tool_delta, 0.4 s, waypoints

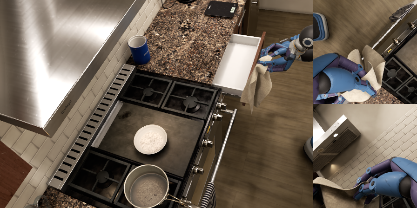R 342 1051 986, -77 -6 -64, -60 -28 75, 0, tips 14 38 144, 25 46 143, 6 48 143, -10 42 137. L 292 970 895, -84 37 41, -34 -93 15, 0, tips 15 -37 144, 23 -45 142, 5 -44 143, -10 -42 138. Camera 2310, -14 79 60, 99 17 0

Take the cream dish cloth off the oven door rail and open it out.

R524510499506473478500t504528495i494485492m500490495r500501500 L517505503516505498500t503473495i496515493m501509496r500500500
